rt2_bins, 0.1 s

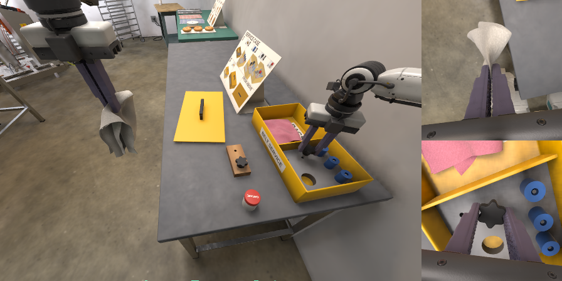R 492 -343 77, 0 0 -100, -33 -94 0, 38. L 469 243 274, 0 0 -100, 5 -100 0, 4. Base. Head 0 48. Camera 149 0 502, 67 0 -74, 0 -100 0

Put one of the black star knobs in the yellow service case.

0 128 128 125 128 128 128 254 128 128 128 128 128 128 255 128 128 128 128 128
